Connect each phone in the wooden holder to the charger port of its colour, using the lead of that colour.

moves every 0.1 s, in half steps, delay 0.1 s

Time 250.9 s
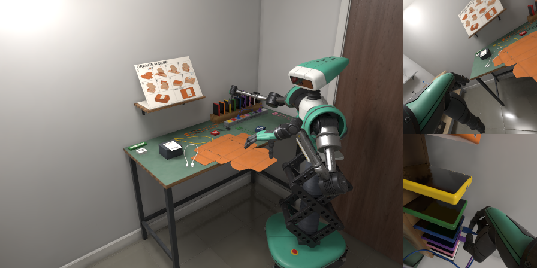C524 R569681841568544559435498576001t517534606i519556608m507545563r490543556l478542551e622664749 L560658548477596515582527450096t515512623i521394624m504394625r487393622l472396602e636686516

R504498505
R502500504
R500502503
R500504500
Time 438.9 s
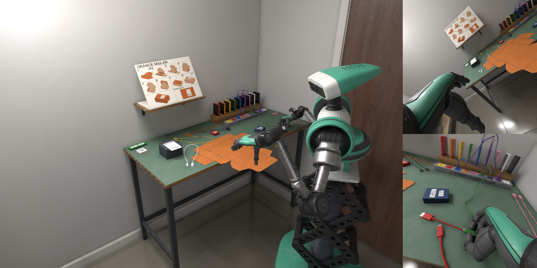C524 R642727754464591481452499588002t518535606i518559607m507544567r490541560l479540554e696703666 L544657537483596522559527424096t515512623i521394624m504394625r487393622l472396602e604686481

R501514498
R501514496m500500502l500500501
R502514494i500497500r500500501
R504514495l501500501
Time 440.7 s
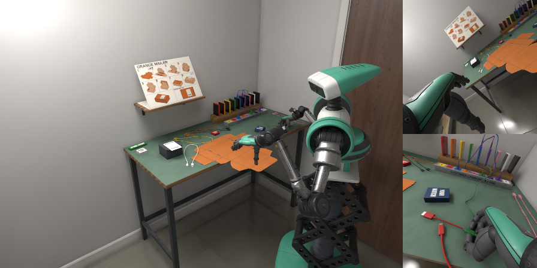C524 R643727753465592481452500588002t518534607i518559607m507543570r490540562l479540556e697704665 L544657537483596522559527424096t515512623i521394624m504394625r487393622l472396602e604686481

R499508502
R499510502
hold
hold
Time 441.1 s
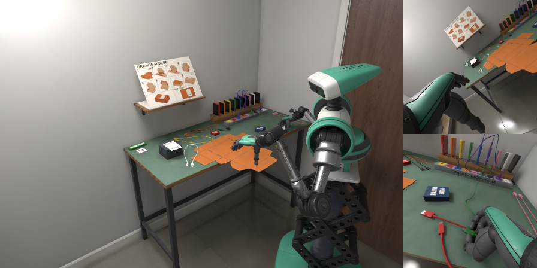C524 R643728753464591481452499588002t518533607i519558607m507543570r490540562l479540556e697704664 L544657537483596522559528424096t515512623i521394624m504394625r487393622l472396602e604686481

R499502502t500504498i500498500r500501499l500500499
R499498502m500500498r500501498
R499492502l500501498
R499488502m500500498r500500498
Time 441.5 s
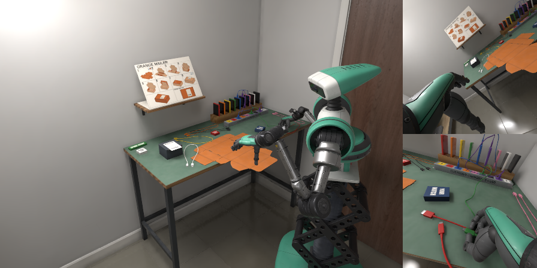C524 R643727753465591481452500588002t517534606i518558607m507543569r490541561l478540556e697704665 L544657537483596522559527424096t515512623i521394624m504394625r487393622l472396602e604686481

R498490503
R495494506t500503499
hold
hold
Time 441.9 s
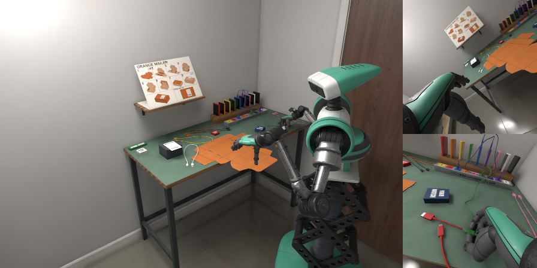C524 R642726754465591481452500588002t517534607i518558608m507543568r490541560l478541554e696703666 L544657537483596522559527424096t515512623i521394624m504394625r487393622l472396602e604686481

Rr500500501
hold
hold
hold
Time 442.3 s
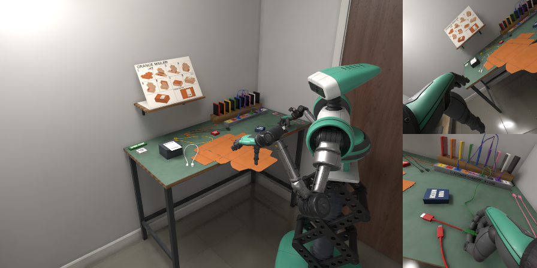C524 R642726754465591481452500588002t517534607i518558608m507543568r490541561l478541554e696703666 L544657537483596522559527424096t515512623i521394624m504394625r487393622l472396602e604686481

R500502500
R500506500i500499500m500500501l501499501
R500508500
R500506500t501502499m500500502r500500501
R500508500l500500501
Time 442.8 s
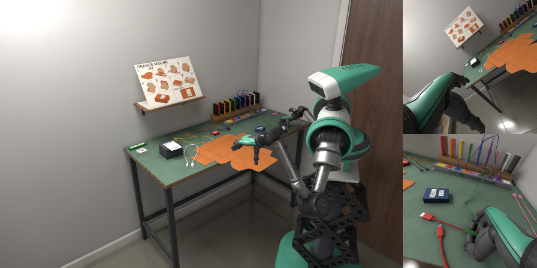C524 R642727754465591481452500588002t517534606i518559608m507543568r490541561l479540555e696703666 L544657537483596522559527424096t515512623i521394624m504394625r487393622l472396602e604686481

R501508498m499500502r500500502
R501508498l500500502
R502510497
R501512498i500498500m500500501
